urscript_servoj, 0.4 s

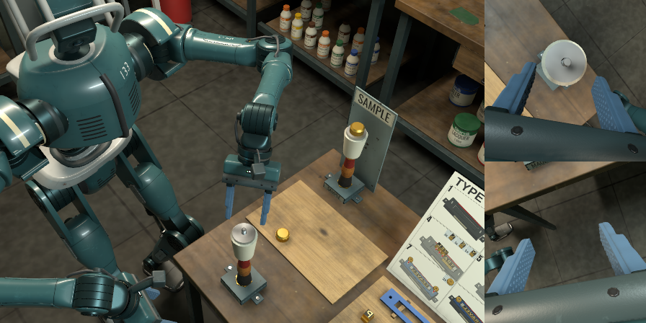R joints 76 61 -72 97 -77 73 -39, 503 -238 158, 16 48 -86, 95 -31 0, 72. L joints 94 25 -78 88 -86 74 2, 530 -3 255, 21 -45 -87, -88 -47 3, 62. Torso joints 382. Base. Camera 930 -503 1168, -41 50 -76, 77 63 0
servoj([1.3351, 1.0651, -1.2566, 1.6968, -1.3513, 1.2687, -0.6762]) # right
rq_move(88) # right
servoj([1.6462, 0.4322, -1.3618, 1.5275, -1.5031, 1.2973, 0.0359]) # left
rq_move(110) # left
set_torso([0.382])
set_base([0.000, 0.000, 0.0000])

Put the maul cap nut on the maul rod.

servoj([1.6539, 0.5445, -1.4336, 1.6447, -1.4829, 1.3655, 0.3933]) # left
rq_move(130) # left
